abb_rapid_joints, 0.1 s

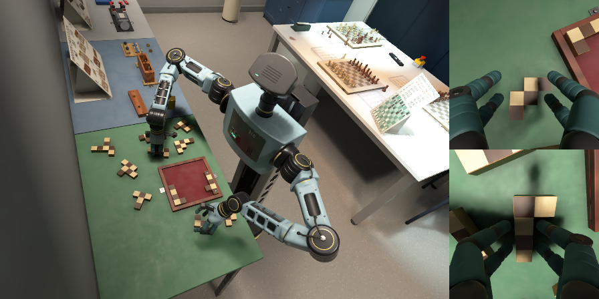R joints 100 83 -123 130 75 -71 -10, 340 -311 24, 0 0 -100, 52 86 0, 33, tips 19 -25 131, 19 24 131, -19 25 131, -19 -25 131. L joints 98 66 -124 142 -137 50 -34, 381 131 64, 42 -31 -85, -60 -80 0, 61, tips 19 39 131, 19 -38 131, -19 -38 131, -19 38 131. Torso joints 646. Base. Camera 737 450 1101, -49 -42 -76, -79 59 18
T_ROB_R: MoveAbsJ [100.2,83.3,-123.5,129.7,75.3,-71.5,-10.3], vmax, fine, tool0;
T_ROB_R: g_MoveTo 33.2;
T_ROB_R: Set_thumb [18.6,-25.0,130.9];
T_ROB_R: Set_index [18.6,24.4,131.1];
T_ROB_R: Set_middle [-18.6,25.0,131.0];
T_ROB_R: Set_ring [-18.6,-24.9,131.0];
T_ROB_L: MoveAbsJ [97.7,65.5,-123.5,142.4,-137.0,50.4,-34.2], vmax, fine, tool0;
T_ROB_L: g_MoveTo 60.9;
T_ROB_L: Set_thumb [18.6,38.8,131.2];
T_ROB_L: Set_index [18.6,-38.3,131.0];
T_ROB_L: Set_middle [-18.6,-38.3,131.0];
T_ROB_L: Set_ring [-18.6,38.3,131.0];
Set_torso [646.4];
Set_base [0.0,0.0,0.0];

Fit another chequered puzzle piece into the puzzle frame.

T_ROB_R: MoveAbsJ [99.8,83.2,-123.7,129.5,74.9,-70.9,-10.2], vmax, fine, tool0;
T_ROB_R: g_MoveTo 6.5;
T_ROB_R: Set_thumb [18.6,-13.9,130.9];
T_ROB_R: Set_index [18.6,13.0,131.1];
T_ROB_R: Set_middle [-18.6,13.7,131.0];
T_ROB_R: Set_ring [-18.6,-13.5,131.0];
T_ROB_L: g_MoveTo 61.3;
T_ROB_L: Set_thumb [18.6,38.7,130.8];
T_ROB_L: Set_index [18.6,-39.0,130.5];
T_ROB_L: Set_middle [-18.6,-39.0,130.5];
T_ROB_L: Set_ring [-18.6,39.0,130.5];
Set_base [-0.1,-0.1,0.0];
